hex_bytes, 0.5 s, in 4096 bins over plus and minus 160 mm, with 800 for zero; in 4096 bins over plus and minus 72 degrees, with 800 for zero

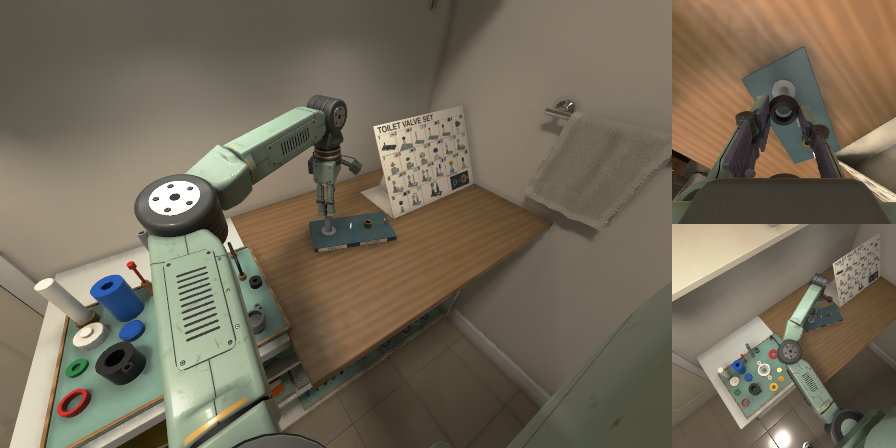R -21 422 583, 0 100 0, 23 0 97, 35. Base. Camera 1342, 0 64 76, 100 0 0

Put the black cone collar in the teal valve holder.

7FD804869800800800C47800800800
